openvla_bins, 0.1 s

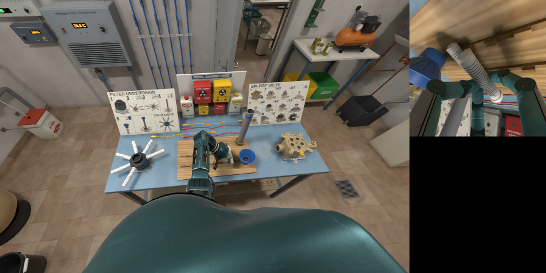R 127 98 890, 41 19 89, -65 -63 44, 12, tips 0 -6 145, 24 14 154, -7 4 148. Base. Head -26 55. Camera 1711, 0 -57 -82

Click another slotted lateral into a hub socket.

125 127 125 129 125 129 0 128 128 128 128 128 128 128 128 128 128 128 128 128 128
